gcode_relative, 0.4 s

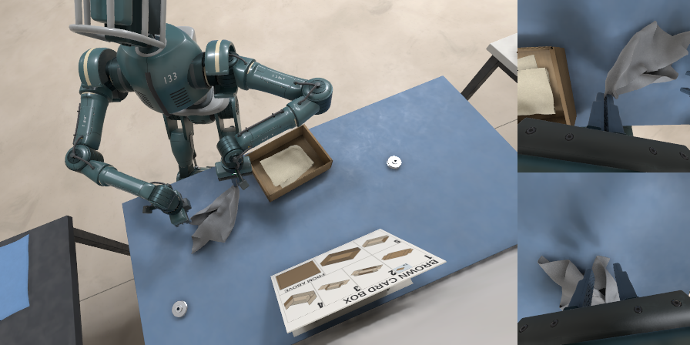R 471 50 842, 0 -1 -100, -90 -43 0, 32. L 366 243 913, 7 -9 -99, 26 -96 10, 3. Base. Camera 724 438 1776, -41 -12 -90, -5 99 -11

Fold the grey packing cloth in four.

T1 G91 G1 X-2.8 Y3.4 Z-27.5
T2 G91 G1 X0.0 Y0.0 Z0.0 A0.0 B0.0 C0.0 S4.3
